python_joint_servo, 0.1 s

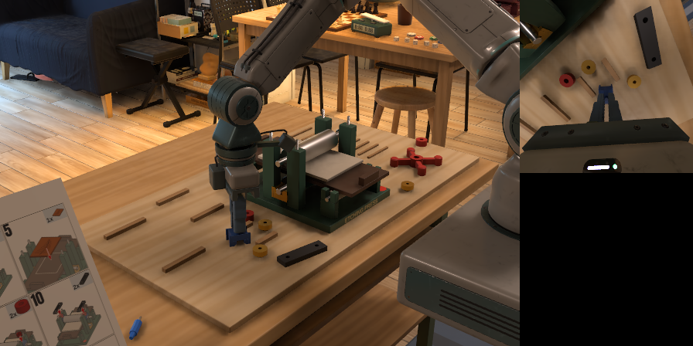R joints 13 55 56 111 -61 50 17, 483 222 49, 0 1 -100, -86 51 0, 7. Torso joints 543. Base. Camera -227 935 615, 61 -67 -42, -74 -67 -2
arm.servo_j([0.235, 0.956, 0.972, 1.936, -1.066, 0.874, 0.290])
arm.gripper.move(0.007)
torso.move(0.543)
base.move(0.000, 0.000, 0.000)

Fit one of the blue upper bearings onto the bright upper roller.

arm.servo_j([0.246, 0.937, 0.990, 1.938, -1.043, 0.889, 0.276])
arm.gripper.move(0.000)
